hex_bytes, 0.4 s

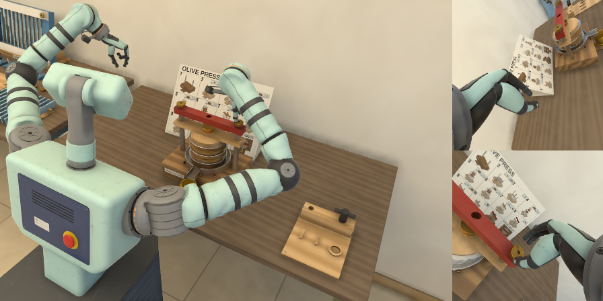R 71 638 987, 0 100 0, 40 0 92, 38, tips 13 14 105, 20 65 106, 6 65 106. L -362 601 1246, -1 100 -1, -98 -1 -22, 6, tips 13 -26 104, 13 -53 105, 6 -36 62. Base. Camera 1720, 3 62 78, 100 -5 0

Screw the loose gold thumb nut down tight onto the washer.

7F97FF8077EA8046EA871800800800800800800800800800800800800800800800EA4800800800800800800800800800800800800
